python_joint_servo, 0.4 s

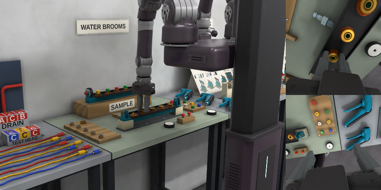R joints 28 32 10 115 0 24 -28, 377 -357 1076, 0 0 -100, 0 -100 0, 94. L joints -23 51 43 80 -2 6 -47, 384 54 873, 1 0 -100, -95 -31 -1, 24. Torso joints 881. Base. Camera -739 1107 1298, 71 -66 -23, -68 -73 0
right.servo_j([0.488, 0.561, 0.169, 1.999, 0.000, 0.413, -0.488])
right.gripper.move(0.094)
left.servo_j([-0.396, 0.886, 0.744, 1.390, -0.032, 0.113, -0.823])
left.gripper.move(0.024)
torso.move(0.881)
base.move(0.000, 0.000, 0.000)

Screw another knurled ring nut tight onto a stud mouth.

left.servo_j([-0.395, 0.886, 0.740, 1.395, -0.026, 0.111, -0.939])
left.gripper.move(0.016)
